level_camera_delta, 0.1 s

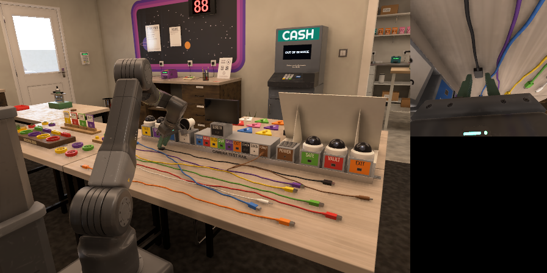R -225 425 1286, -41 87 27, -55 0 -84, 29. Base. Camera 453, -1 29 96, 100 3 0

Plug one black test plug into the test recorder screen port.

R500509500500500500500 B500500500
